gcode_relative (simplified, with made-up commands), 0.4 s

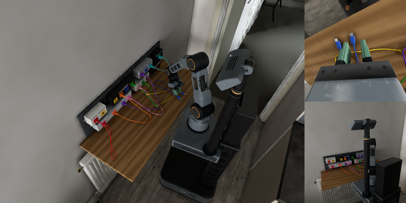R 283 -189 971, -39 15 -91, 36 93 0, 29. Base. Camera 32 859 2099, 26 -59 -76, -91 -40 0

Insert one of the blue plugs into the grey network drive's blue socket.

G91 G1 X-5.5 Y-5.8 Z-3.1 A-0.4 B-0.1 C-1.5 S28.8
